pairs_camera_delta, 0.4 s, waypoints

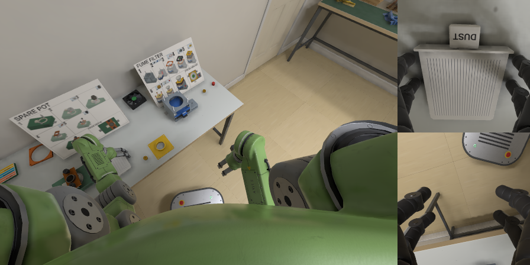R 154 151 675, 0 44 90, -91 37 -19, 79, tips 18 -48 147, 18 47 146, -18 48 147, -18 -48 147. L -473 165 851, 0 45 90, 77 -57 28, 119, tips 18 68 147, 18 -67 147, -18 -67 147, -18 67 147. Base. Camera 850, 0 -45 -89

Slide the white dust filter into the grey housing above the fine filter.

R: position x=+0 y=+0 z=+0 rotation rx=+0.0 ry=-0.1 rz=+0.0 grip=+1 thumb thumb_x=+0 thumb_y=+0 thumb_z=+0 index index_x=+0 index_y=+0 index_z=+0 middle middle_x=+0 middle_y=+0 middle_z=+0 ring ring_x=+0 ring_y=+0 ring_z=+0 | L: position x=+0 y=+0 z=+0 rotation rx=+0.1 ry=-0.1 rz=+0.0 grip=-14 thumb thumb_x=+0 thumb_y=-10 thumb_z=+0 index index_x=+0 index_y=+8 index_z=+0 middle middle_x=+0 middle_y=+8 middle_z=+0 ring ring_x=+0 ring_y=-8 ring_z=+0 | base forward=+0 left=+0 turn_left=+0.0
